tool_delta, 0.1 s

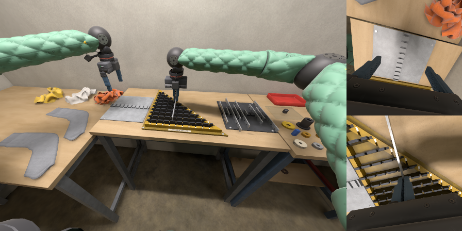R 15 337 568, 1 100 0, 99 0 -12, 3. L -319 267 606, 0 100 0, 10 0 99, 110. Base. Head 6 39. Camera 414, 0 63 78, 100 0 0

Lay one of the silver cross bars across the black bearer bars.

R500443499500500500497 L500500500500500500500 B500500500
